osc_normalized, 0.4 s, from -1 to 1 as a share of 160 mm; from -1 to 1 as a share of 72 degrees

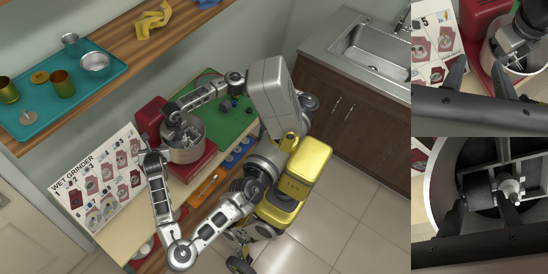R 461 107 191, 0 0 -100, -8 -100 0, 50. L 442 241 325, 55 -54 -64, -70 -71 0, 40. Base. Camera -103 670 1348, 33 -47 -82, -81 -58 0

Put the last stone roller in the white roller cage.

[-0.006, -0.276, 0.440, 0.000, 0.000, 0.000, 0.10, 0.000, 0.000, 0.000, 0.000, 0.000, 0.000, 0.27, 0.000, 0.000, 0.000]
